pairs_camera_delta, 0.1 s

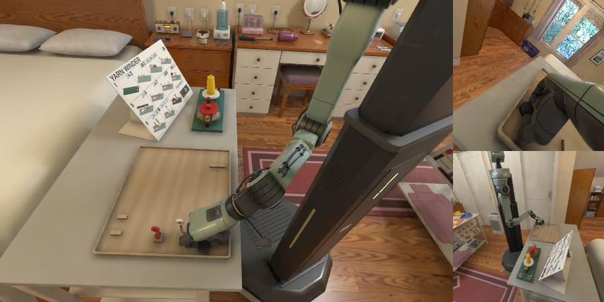R -65 265 610, -16 71 68, -98 -1 -21, 17, tips 22 30 129, 23 81 130, 8 52 90, -13 49 80. Base. Camera 630, 5 -71 -70

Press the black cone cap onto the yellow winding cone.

position x=+0 y=+0 z=+0 grip=-3 thumb thumb_x=+0 thumb_y=+2 thumb_z=-1 index index_x=+1 index_y=-3 index_z=-1 middle middle_x=+0 middle_y=+0 middle_z=-4 ring ring_x=+0 ring_y=+0 ring_z=-3 | base forward=+0 left=+0 turn_left=+0.0
